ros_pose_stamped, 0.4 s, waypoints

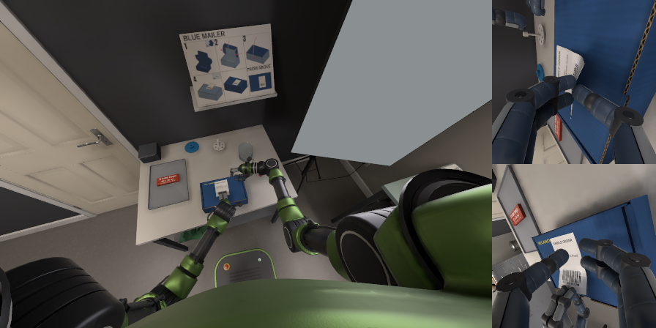R 559 -29 144, 18 62 -76, -21 -73 -65, 12, tips 0 -15 145, 12 14 147, -12 14 147. L 464 46 117, 84 5 -54, -54 -3 -84, 0, tips 0 6 144, 12 -6 146, -12 -7 146. Base. Camera 102 -13 973, 53 -10 -84, -18 -98 0
right_pose: {position: {x: 0.5594, y: -0.0291, z: 0.1436}, orientation: {x: -0.929, y: 0.133, z: -0.050, w: 0.341}}
right_gripper: {position: 0.0119}
right_thumb: {thumb_x: 0.0000, thumb_y: -0.0148, thumb_z: 0.1451}
right_index: {index_x: 0.0115, index_y: 0.0141, index_z: 0.1467}
right_middle: {middle_x: -0.0115, middle_y: 0.0143, middle_z: 0.1468}
left_pose: {position: {x: 0.4637, y: 0.0461, z: 0.1171}, orientation: {x: -0.639, y: 0.603, z: -0.326, w: 0.349}}
left_gripper: {position: 0.0000}
left_thumb: {thumb_x: 0.0000, thumb_y: 0.0064, thumb_z: 0.1444}
left_index: {index_x: 0.0115, index_y: -0.0063, index_z: 0.1459}
left_middle: {middle_x: -0.0115, middle_y: -0.0069, middle_z: 0.1459}
base: {forward: 0.0000, left: 0.0000, turn_left: 0.000}

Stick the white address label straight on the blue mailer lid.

right_pose: {position: {x: 0.5583, y: 0.0489, z: 0.1225}, orientation: {x: -0.930, y: 0.137, z: -0.052, w: 0.337}}
right_gripper: {position: 0.0120}
right_thumb: {thumb_x: 0.0000, thumb_y: -0.0148, thumb_z: 0.1452}
right_index: {index_x: 0.0115, index_y: 0.0142, index_z: 0.1469}
right_middle: {middle_x: -0.0115, middle_y: 0.0149, middle_z: 0.1474}
left_pose: {position: {x: 0.4635, y: 0.0465, z: 0.1170}, orientation: {x: -0.639, y: 0.603, z: -0.326, w: 0.348}}
left_thumb: {thumb_x: 0.0000, thumb_y: 0.0000, thumb_z: 0.1414}
left_index: {index_x: 0.0115, index_y: 0.0011, index_z: 0.1424}
left_middle: {middle_x: -0.0115, middle_y: -0.0011, middle_z: 0.1429}
